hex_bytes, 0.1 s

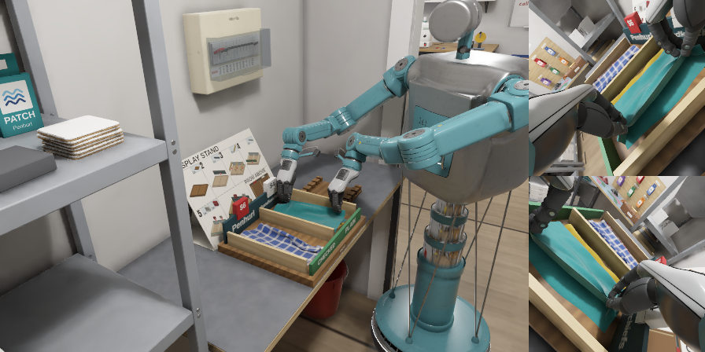R 53 670 1250, 0 100 0, -46 0 -89, 0, tips 16 41 125, 21 55 125, 3 48 126. L 213 667 1160, 0 100 0, 66 0 75, 0, tips 14 -38 126, 21 -49 125, 3 -48 126. Base. Camera 742, -2 42 91, 100 4 0

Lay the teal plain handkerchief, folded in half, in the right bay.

7FF7E6801800800800FFF8008008008008008008008008007FE81D801800800800FFF800800800800800800800800800800800800
